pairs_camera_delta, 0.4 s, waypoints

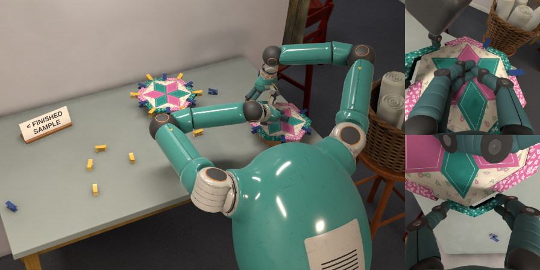R 222 -117 2105, -10 68 73, -87 30 -39, 82, tips 0 -50 146, 12 49 147, -12 49 147. L 289 -70 2035, 53 4 84, 78 35 -51, 0, tips 0 6 145, 12 -3 146, -12 -2 145. Base. Camera 2182, 5 -74 -67

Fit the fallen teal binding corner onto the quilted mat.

R: position x=+0 y=+2 z=-2 grip=-15 thumb thumb_x=+0 thumb_y=+8 thumb_z=+0 index index_x=+0 index_y=-6 index_z=+0 middle middle_x=+0 middle_y=-7 middle_z=+0 | L: position x=+1 y=-7 z=-8 rotation rx=-0.7 ry=-0.2 rz=+0.2 thumb thumb_x=+0 thumb_y=-1 thumb_z=-1 index index_x=+0 index_y=+1 index_z=+0 middle middle_x=+0 middle_y=+0 middle_z=+1 | base forward=+0 left=+0 turn_left=+0.0
